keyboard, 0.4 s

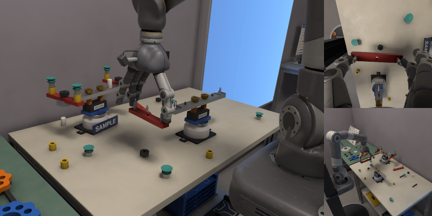R -26 258 714, -1 100 -1, -68 0 74, 126, tips 0 -79 176, 30 97 176, 0 70 178, -30 95 176. Base. Camera 428, 2 34 94, 100 -6 0

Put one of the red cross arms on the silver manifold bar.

> d51 r42 w55 q2 x15
